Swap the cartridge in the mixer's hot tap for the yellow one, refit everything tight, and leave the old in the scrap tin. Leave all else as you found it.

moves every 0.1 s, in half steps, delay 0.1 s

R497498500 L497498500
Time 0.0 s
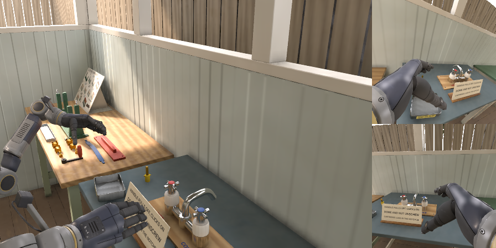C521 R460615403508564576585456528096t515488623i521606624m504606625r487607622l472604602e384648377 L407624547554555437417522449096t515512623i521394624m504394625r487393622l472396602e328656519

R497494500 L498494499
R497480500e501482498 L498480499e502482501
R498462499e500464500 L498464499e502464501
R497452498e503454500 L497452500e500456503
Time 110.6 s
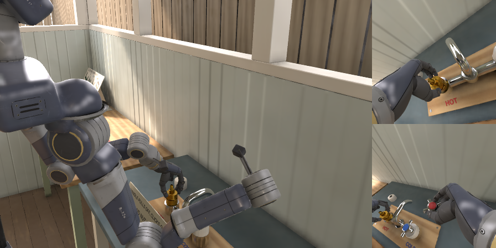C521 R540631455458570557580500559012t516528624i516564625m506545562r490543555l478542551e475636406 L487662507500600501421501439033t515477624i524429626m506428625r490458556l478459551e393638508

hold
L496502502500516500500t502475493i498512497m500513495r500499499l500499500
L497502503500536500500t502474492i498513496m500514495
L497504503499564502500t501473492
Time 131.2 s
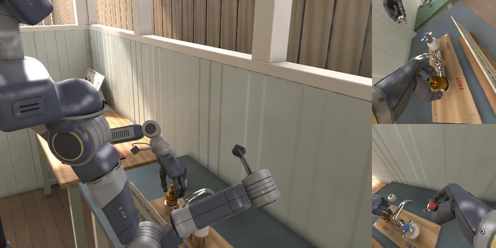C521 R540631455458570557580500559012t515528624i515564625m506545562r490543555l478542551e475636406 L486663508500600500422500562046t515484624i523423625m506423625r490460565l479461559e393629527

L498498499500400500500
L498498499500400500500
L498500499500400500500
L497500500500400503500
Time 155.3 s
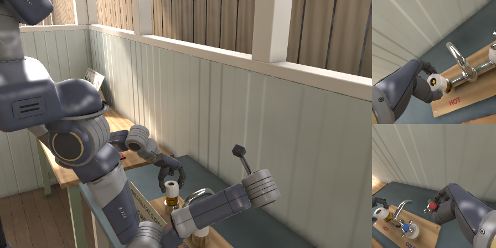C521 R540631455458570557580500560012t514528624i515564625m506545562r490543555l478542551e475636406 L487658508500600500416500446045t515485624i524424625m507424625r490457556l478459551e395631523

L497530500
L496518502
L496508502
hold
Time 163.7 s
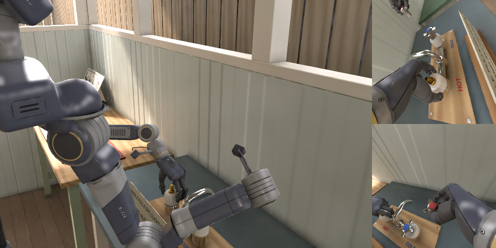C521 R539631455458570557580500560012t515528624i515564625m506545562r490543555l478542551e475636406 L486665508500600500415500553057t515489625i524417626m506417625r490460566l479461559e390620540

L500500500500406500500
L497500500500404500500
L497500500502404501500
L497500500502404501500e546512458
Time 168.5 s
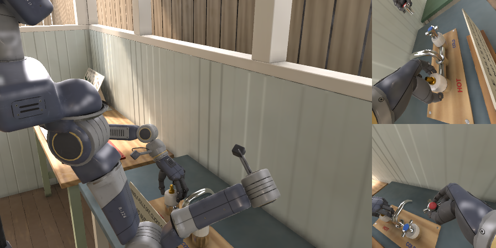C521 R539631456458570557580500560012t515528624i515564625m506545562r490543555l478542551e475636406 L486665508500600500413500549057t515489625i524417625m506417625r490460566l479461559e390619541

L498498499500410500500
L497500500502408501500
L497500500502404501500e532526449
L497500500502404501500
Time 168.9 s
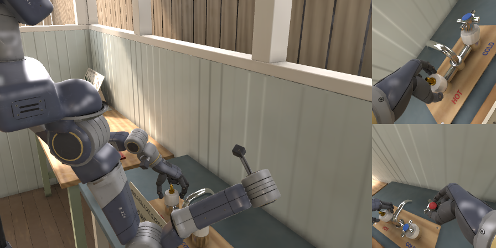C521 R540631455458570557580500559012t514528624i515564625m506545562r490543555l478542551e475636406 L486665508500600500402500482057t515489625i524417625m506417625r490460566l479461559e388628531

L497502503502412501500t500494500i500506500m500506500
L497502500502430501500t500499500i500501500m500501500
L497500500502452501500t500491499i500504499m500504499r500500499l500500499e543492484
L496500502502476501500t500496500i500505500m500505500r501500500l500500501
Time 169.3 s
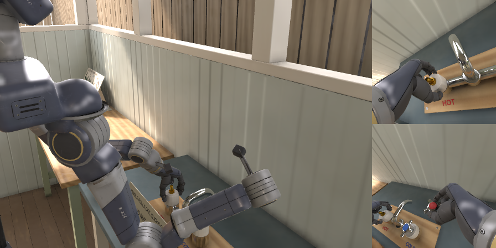C521 R540631455458570557580500559012t514528624i515564625m506545562r490543555l478542551e475636406 L487665508500600500432500427051t515487625i524421625m506420625r490460566l479461559e398630522

Lt500501500i500505500m500504500r501500500l500500501
L497498500t500495500i500502500m500501500
L496500499500500500500t501482497i499505499m500505498r499500498l500500498
Lt502472494i499511498m500510497r499500497l501500497
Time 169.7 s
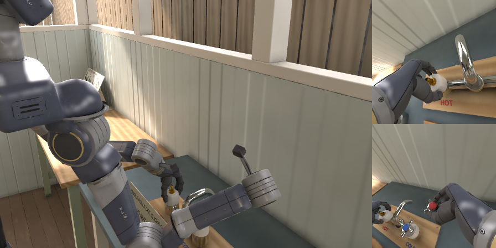C521 R540631455458570557580500559012t514528624i515564625m506545562r490543555l478542551e475636406 L487665508500600500440500420049t515486625i524423625m506422625r491460566l479461560e401629521

L497498500500508500500t502471493i498513498m500512497
L496498502500532500500t503471493i498516498m500514497r500500497l501499497
L497498503500560500500r500500497e456504528
L497500500500584500500l500500498
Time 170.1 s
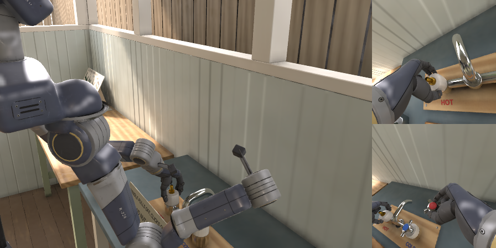C521 R540631455458570557580500559012t514528624i515564625m506545562r490543555l478542551e475636406 L486665508500600500432500427045t515483624i524423625m506423625r490460563l479461557e398630522

L497500500500600500500t501470492r500500497l500500498e446486549
L497500500500604500500
L497500500499602502500r500499497l500499498
L496500499499598502500
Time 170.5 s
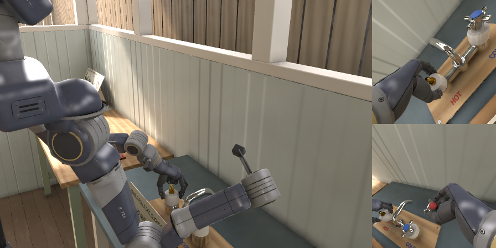C521 R539631456458570557580500560012t514528624i515564625m506545562r490543555l478542551e475636406 L486665508500600501401500489045t516483624i524423626m506423625r490460559l479460554e388627532

L496500499499594502500
L496500502499592502500r500499499l500499498
L496500502499592502500
L497500500499596502500
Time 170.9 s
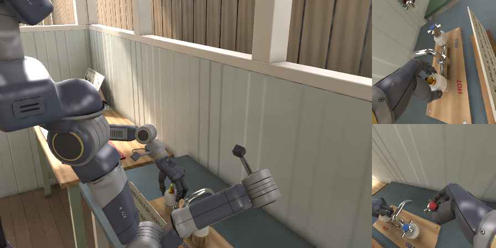C521 R540631455458570557580500559012t514528624i515564625m506545562r490543555l478542551e475636406 L486665508500600501418499558045t515483624i524423626m506423625r490459557l478459552e392617543

L497500500499602502500i498516497r499499499
L497500500500606500500
L496500499500606500500e609444461
L496498499502592501500t501485498i499508499m500507499
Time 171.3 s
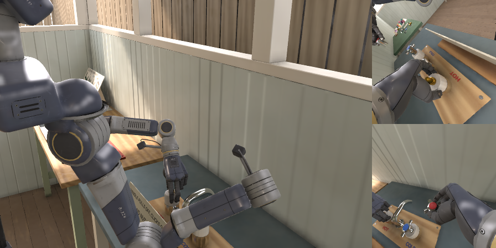C521 R540631455458570557580500559012t514528624i515564625m506545562r490543555l478542551e475636406 L487665508500600500481500598045t515483624i524423626m506423625r490458556l478458551e409608540

L497498497502568501500t501500500i500500501m500501500r501500500
L496498499500532500500t500501500i500498500m500499500
L496498499500492500500t500502500i500497500m500497500
L494500500500470500500t499502500i500496500m500496500
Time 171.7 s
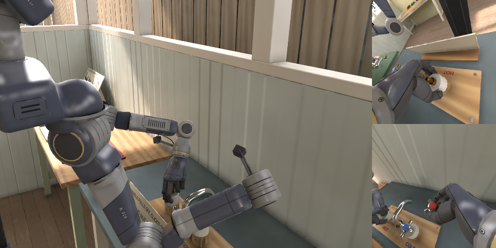C521 R540631455458570557580500559012t514528624i515564625m506545562r490543555l478542551e475636406 L487665508500600500531500595048t516485625i524422626m506422625r490458556l478458551e424600532

L494498500500468500500t500506500i500495500m500494500r499501502l500501501
L497498500500468500500t500504500i500497500m500497500r500503503l501502505
L498498499500468500500t500502500i500499499m500499500r500501506l501502505e473510519
L497500497500468500500r500501504l501502504
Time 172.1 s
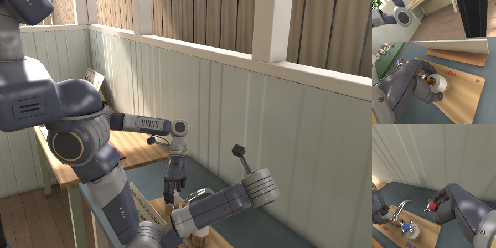C521 R539631456458570557580500560012t514528624i515564625m506545562r490543555l478542551e475636406 L486665508500600500508500600058t515490625i524417626m506416625r490459558l478460553e417604537

L497500500501470498500t500499500r500500503l500500504
L497498500501470498500r500500502
L497498500500468500500r500500502l500500502
L497498500498468499500r500500502l500500501
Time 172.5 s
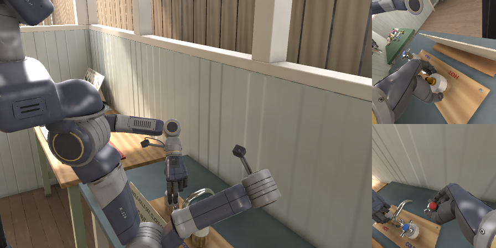C521 R540631455458570557580500559012t514528624i515564625m506545562r490543555l478542551e475636406 L486665508500600501484499599058t515490625i524417625m506417625r490460563l478461558e410607540

L496500499498470499500r500500502
L497500500500470500500e474508509
L497498500500470500500
L496498502500454500500
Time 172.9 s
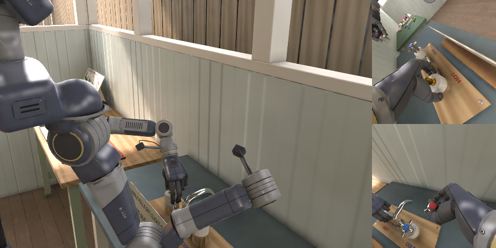C521 R540631455458570557580500559012t514528624i515564625m506545562r490543555l478542551e475636406 L486665508500600500461500592058t515489625i524417625m506417625r490460565l478461559e403610542

L494500500500428500500
L496500499501414498500
L497498497501412498500
L497498497500414500500
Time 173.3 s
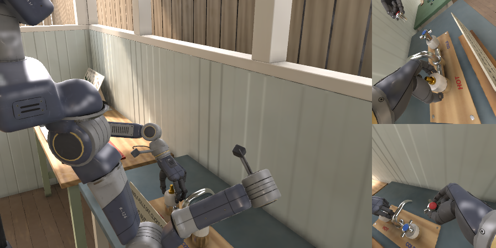C521 R540631455458570557580500560012t514528624i515564625m506545562r490543555l478542551e475636406 L486666508500600501422499562058t515489625i524417625m506417625r490460565l478461559e392616543

L498498499498412499500
L500500500500410500500e496542458
L499500502500408500500
L499500502500404500500
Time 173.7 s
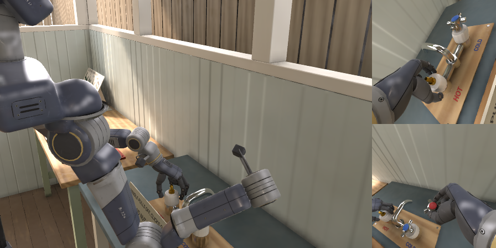C521 R540631455458570557580500559012t514528624i515564625m506545562r490543555l478542551e475636406 L486665508500600500400500500058t515489625i524417625m506417625r490460565l478461559e388624537

L497500500502404501500e550516450
L496500502502410501500t500494500i500506500m500506500
L497500503503430500500t500499500i500501500m500501500
L497500500502452501500t500491499i499505500m500504499r500500499l501500499
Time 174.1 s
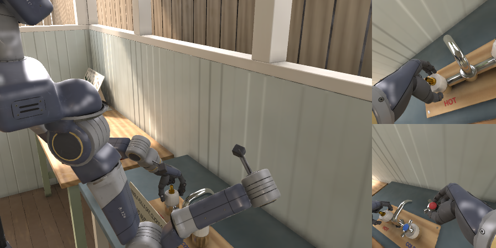C521 R540631455458571557580500559012t514528624i515564625m506545562r490543555l478542551e475636406 L486665508500600499424500435055t515488625i524418625m506418625r490460565l478461559e396629525

L497500500502476501500t500496500i500505500m500505500r500500501l501500501
Lt500501500m500505500
Lt501496500i500501500m500501500l500500501
L496500499t501483497i499505499m500504498r500499498l500500498
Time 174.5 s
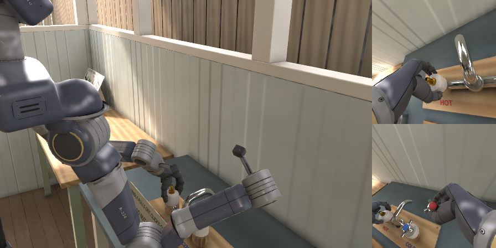C521 R540631455458570557580500559012t514528624i515564625m506545562r490543555l478542551e475636406 L487665508500600501440501420049t515486625i524423625m506423625r490460566l479461560e401629522

Lt502472494i499511498m500509497r500500497
Lt503469492i498514497m500513496l501500497
L496498502500520500500t504463488i498519496m500517495r500500497l501500497
L497498503500546500500t504462488m500518495e467500527
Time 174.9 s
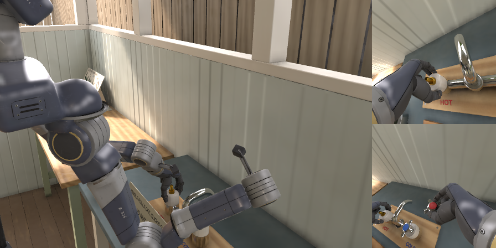C521 R540631455458570557580500559012t514528624i515564625m506545562r490543555l478542551e475636406 L486665508500600501440500420045t515483624i524422625m506423625r491460564l479461558e401629522

L499498502500570500500t504461487i498521495m500519494r500500497l500500498
L499498502500586500500r499500497l500500498
L497498500500594500500l500500498e453480552
L497498500500598500500r500499497l500499498
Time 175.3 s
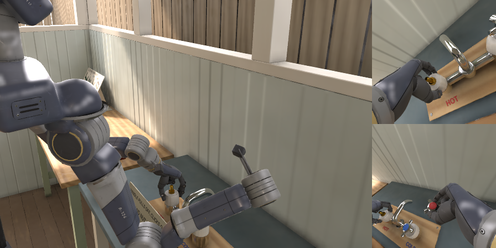C521 R539631455458570557580500559012t514528624i515564625m506545562r490543555l478542551e475636406 L486665508500600501409500458044t515483624i524423625m506423625r490460560l479461555e392629529

L497498500497596500500
L497500500497590500500
L496500499500588500500r499499498l500499499
L496500499500588500500
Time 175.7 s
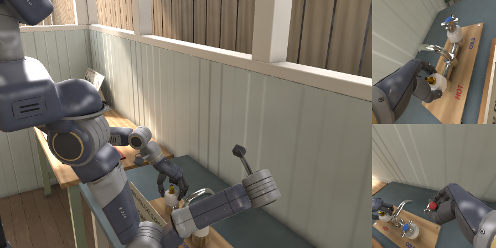C521 R540631456458570557580500559012t514528624i515564625m506545562r490543555l478542551e475636406 L486665508500600500404499528044t516482624i525423625m506423625r491459558l479460553e388620541

L497498500499580502500
L497498500499560502500t503461487r500498499l500499499
L496498499498538499500
L496498499500498500500
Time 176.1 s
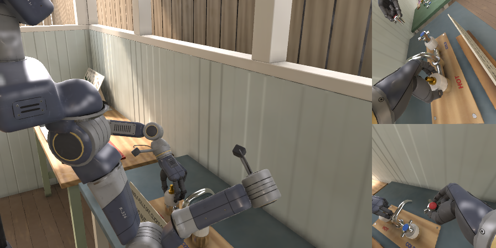C521 R540631455458570557580500559012t514528624i515564625m506545562r490543555l478542551e475636406 L487665508500600501434499575044t517482624i524423625m506424625r490458556l478459551e396612545

hold
hold
hold
hold
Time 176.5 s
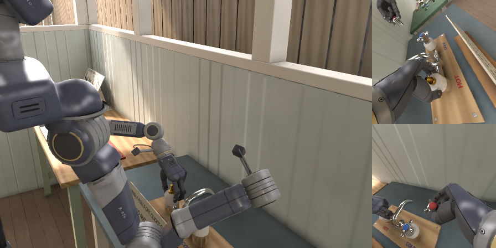C521 R539631455458570557580500559012t514528624i515564625m506545562r490543555l478542551e475636406 L486665508500600501434499575044t515482624i525423625m506423625r490457556l478458551e396613544

L497498500500514500500
L497498500500528500500
L497498500500532500500
L496498499500532500500
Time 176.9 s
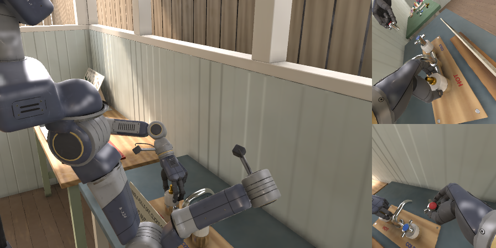C521 R540631455458570557580500559012t514528624i515564625m506545562r490543555l478542551e475636406 L487665508500600500444500583044t518483624i524423625m506424625r490457556l478458551e398612544

L494498500500532500500t499460487m500518495
L494498500500532500500
L496498499500524500500
L494498498500516500500t496461486i498522495
